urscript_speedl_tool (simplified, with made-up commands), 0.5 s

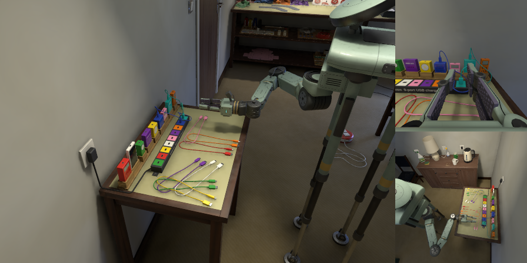R 28 743 1261, -97 4 25, 25 -1 97, 25. Base. Camera 872, 0 58 81, 100 0 0

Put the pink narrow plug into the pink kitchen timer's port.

speedl(in_tool([0.003, 0.003, 0.010, -0.08, -0.11, 0.08]), a=5)
rq_move(161)
set_base([0.000, 0.000, 0.000])
